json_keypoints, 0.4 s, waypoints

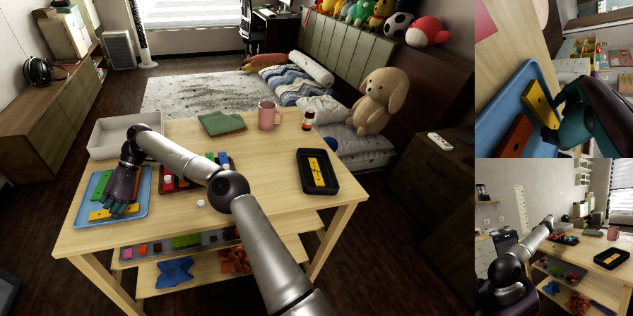R 468 506 24, -12 60 -79, -98 -20 0, 21, tips 15 22 124, 15 72 125, 6 44 74, -10 40 66, -21 39 59. Camera 27 152 612, 75 -4 -67, -5 -100 0
{"arm": {"points": [483.0, 433.3, 118.7, 488.0, 509.8, 24.2, 448.1, 501.6, 24.2], "thumb": [15.2, 21.7, 124.1], "index": [15.0, 71.6, 124.7], "middle": [6.1, 43.5, 74.5], "ring": [-9.5, 40.3, 66.2], "little": [-21.5, 39.4, 59.3]}}

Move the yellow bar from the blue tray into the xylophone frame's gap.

{"arm": {"points": [488.9, 434.5, 117.8, 493.8, 511.0, 23.3, 454.2, 502.8, 23.3], "thumb": [15.3, 21.6, 124.1], "index": [14.8, 71.6, 124.7], "middle": [5.7, 43.9, 74.1], "ring": [-9.6, 40.3, 65.8], "little": [-21.2, 39.6, 59.7]}}
